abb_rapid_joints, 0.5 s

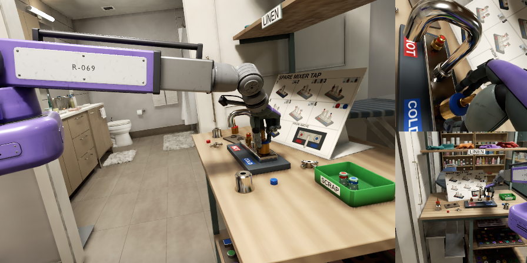R joints 18 79 102 31 -55 -59, 687 -119 80, 1 -1 -100, 88 47 0, 46, tips 15 17 122, 24 78 123, 6 78 123, -9 32 78, -18 32 70. Torso joints 692. Base. Camera 180 -667 304, 45 87 -22, 87 -48 -13
MoveAbsJ [18.5,79.0,102.2,31.4,-55.0,-59.4], vmax, fine, tool0;
g_MoveTo 46.3;
Set_thumb [15.2,16.6,122.2];
Set_index [23.8,77.7,123.1];
Set_middle [5.8,78.1,122.8];
Set_ring [-8.9,31.7,78.5];
Set_little [-18.2,32.1,70.1];
Set_torso [692.0];
Set_base [0.0,0.0,0.0];

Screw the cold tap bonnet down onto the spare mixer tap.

MoveAbsJ [19.5,80.9,222.8,34.8,-95.2,-113.3], vmax, fine, tool0;
g_MoveTo 36.4;
Set_thumb [15.2,21.6,122.2];
Set_index [23.8,72.7,123.1];
Set_middle [6.8,73.1,122.8];
Set_ring [-9.2,30.7,77.1];
Set_little [-18.0,32.5,70.1];
Set_base [-0.1,-0.1,0.0];
